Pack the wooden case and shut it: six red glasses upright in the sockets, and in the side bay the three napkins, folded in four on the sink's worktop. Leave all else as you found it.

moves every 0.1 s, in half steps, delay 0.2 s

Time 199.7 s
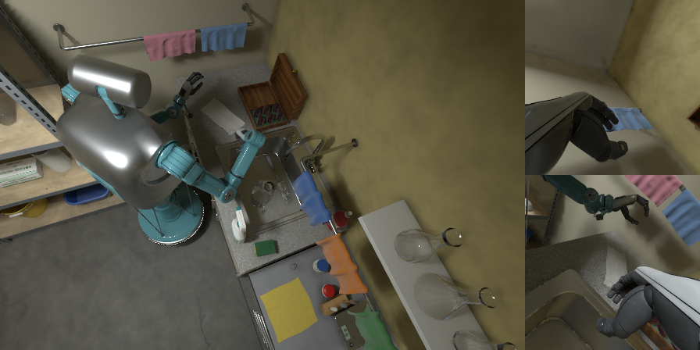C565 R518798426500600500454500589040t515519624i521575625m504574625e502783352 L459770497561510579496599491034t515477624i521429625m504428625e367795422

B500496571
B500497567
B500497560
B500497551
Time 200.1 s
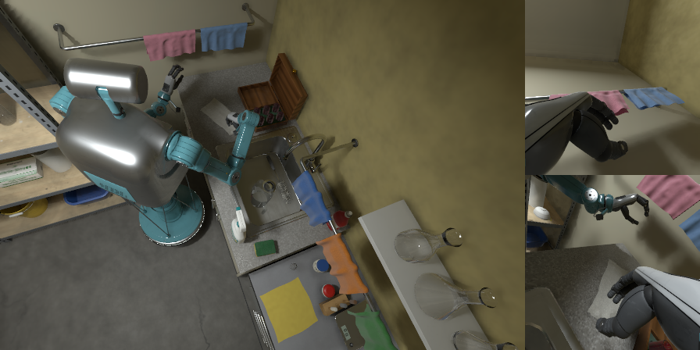C565 R506798448500600500436500577040t515519624i521575625m504574625e507783373 L433770505542510590498599490034t515477624i521429625m504428625e359795411

B500498539
B501499526
B501499513
L500500500
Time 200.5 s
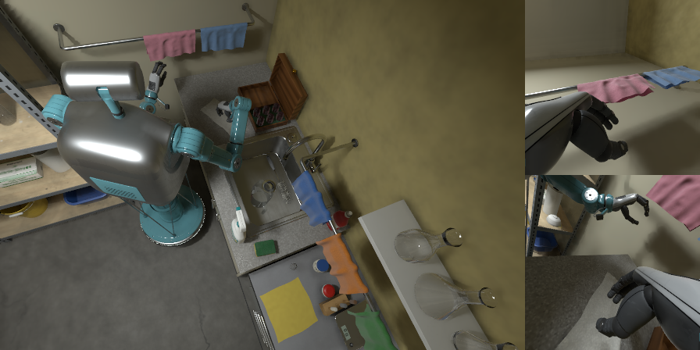C565 R494798463500600500424500565040t515519624i521575625m504574625e507783389 L413770507527510596500599490034t515477624i521429625m504428625e355795403

hold
hold
hold
hold
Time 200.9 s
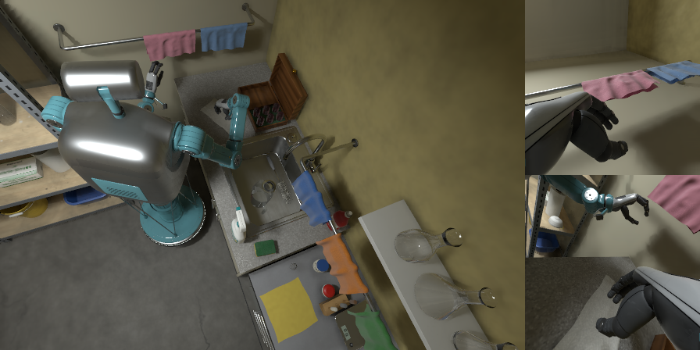C565 R493798465500600500423500564040t515519624i521575625m504574625e507783391 L410769508525510596500599490034t515477624i521429625m504428625e354795402

hold
R514508497
R533516493501502502500
R553526489502502503500
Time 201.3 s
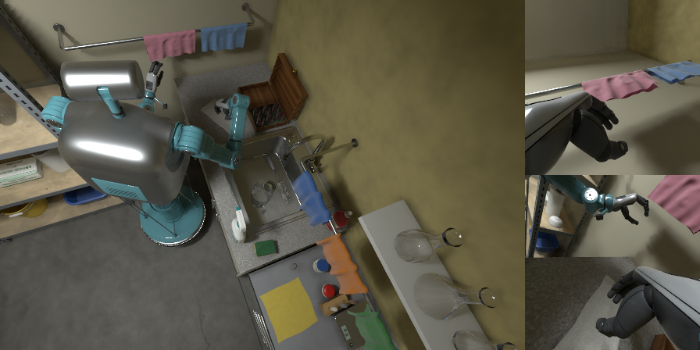C565 R493798465500600500423500564040t515519624i521575625m504574625e507783391 L410770508525510596500599490034t515477624i521429625m504428625e354795402

R566534486504502503500
R566538486
R555540488501502502500
R539540492501502502500
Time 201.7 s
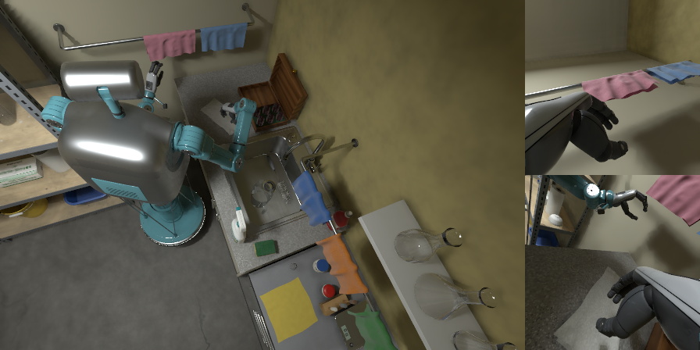C565 R503803463499600501424498565040t515519624i521575625m504574625e509783386 L410770508525510596500599490034t515477624i521429625m504428625e354795402

R522540495
R510534497
R503526498
R500516500
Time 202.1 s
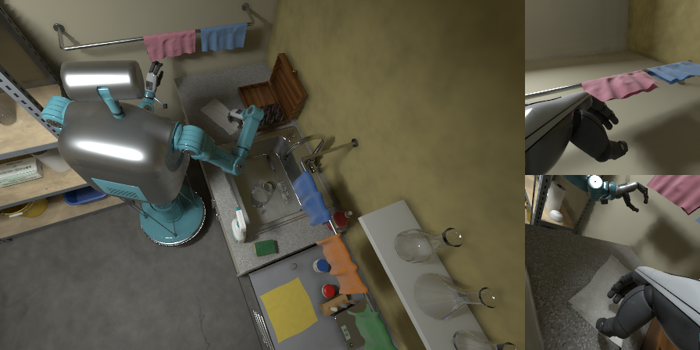C565 R511811461497600502424496565040t515519624i521575625m504574625e511782383 L410770508525510596500599490034t515477624i521429625m504428625e354795402

R500510500500502500500
R500508500
R500506500
R500504500
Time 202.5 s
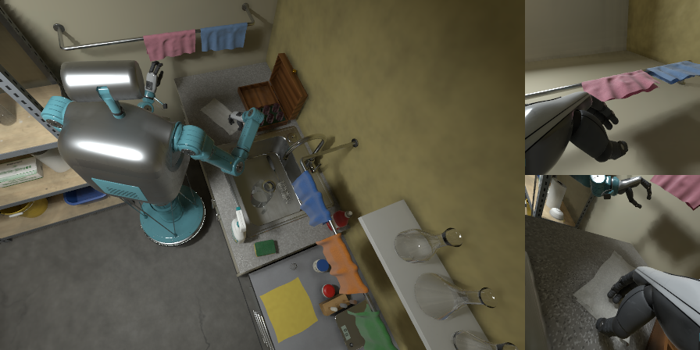C565 R512815461497600502425497566040t515519624i521575625m504574625e510783382 L410770508525510596500599490034t515477624i521429625m504428625e354795402

hold
hold
R500504500502498503500
R500506500505498504500t500502500i500498500m500498500
R500506500505500504500t500507500i500496500
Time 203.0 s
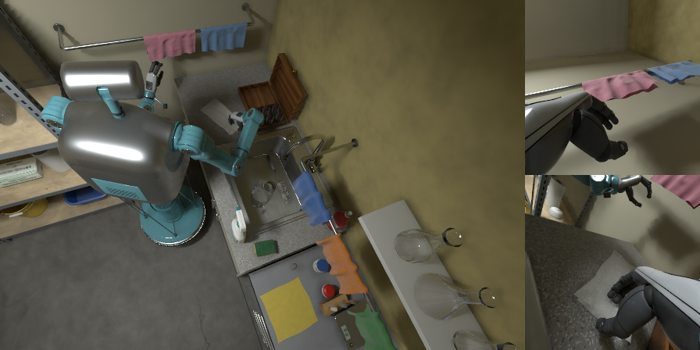C565 R512816461497600502425496566040t515519624i521575625m504574625e510783382 L410769508525510596500599490034t515477624i521429625m504428625e354795402

R500508500t501516497i500490498m500495498
Rt502526494i500485497m500492498
Rt502528492i500485496m500491498
R498504501500500500500t502521493i499488497m500491498
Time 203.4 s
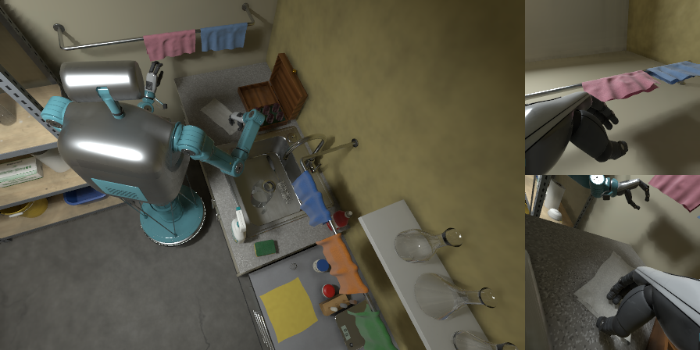C565 R512816461496600504425494565029t516526623i521568624m504571624e510783382 L410769507525510596500599490034t515477624i521429625m504428625e354795402

Rt501515494i499489496m500491498
R500500500499500498500t501511496i499490497m500493499
Rt501512495i500489496m500494499e496502505
R500500500497500499500t501513495i500487496m500495499
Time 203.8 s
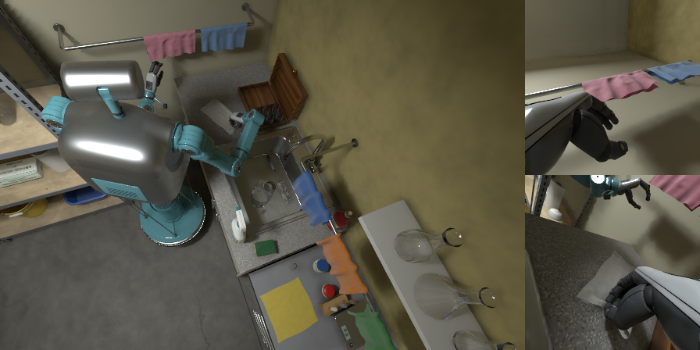C565 R512817461496600504425494565000t517545619i520559622m504560622e509784382 L410769508525510596500599490034t515477624i521429625m504428625e354795402

Ri500486496m500495499
R500502500499500498500t501514494i500485495m500495499
Rt501515493i499484494m501494498
R500502500499500498500t502517492i499483493m501494498
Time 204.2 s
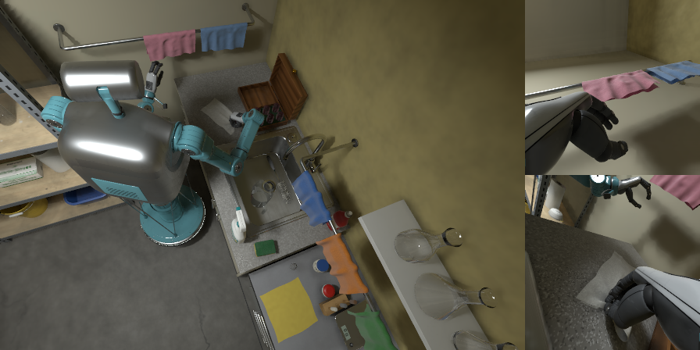C565 R512816461496600503425495565000t517545620i521559624m504557622e509784382 L410769508525510596500599490034t515477624i521429625m504428625e354795402

hold
R500502500498500497500t502518491m500494498
Ri499482493
Rt502519491m500494498
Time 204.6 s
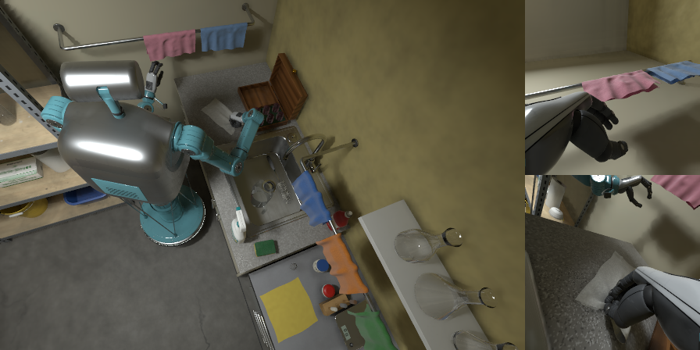C565 R512816461497600503425496566000t517545620i521558624m505556623e509784382 L410770508525510596500599490034t515477624i521429625m504428625e354795402

R500504500497500499500m500494498
Ri499482492m500493497
Rt502520490i500481492
hold
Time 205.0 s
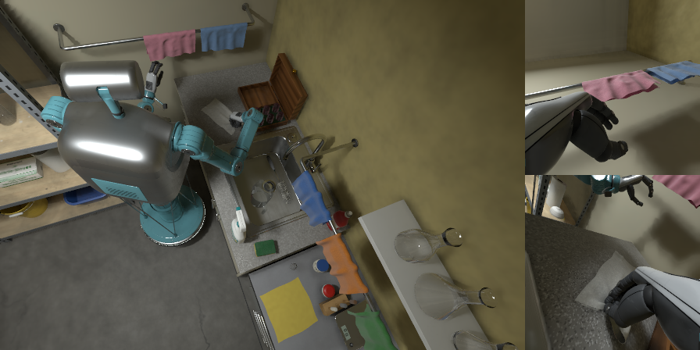C565 R511816461499600501425498566000t516545621i520558625m504555623e509783383 L410769507525510596500599490034t515477624i521429625m504428625e354795402

Rm501493497
Rt503520490m501492497
hold
hold
